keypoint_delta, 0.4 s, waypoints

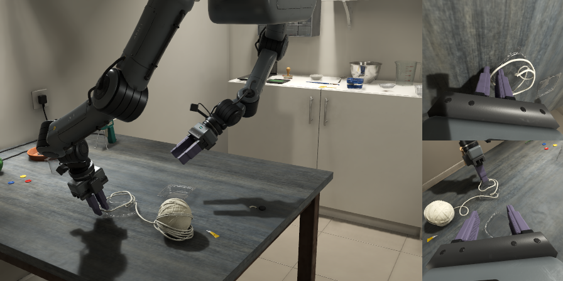R -106 452 1345, -75 57 -32, -39 0 92, 60. L -331 564 1212, 23 94 25, 63 -34 70, 16. Base. Camera 592, 0 29 96, 100 2 0

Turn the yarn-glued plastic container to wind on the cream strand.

R499500501500500500500499500 L503497500495500502498500500
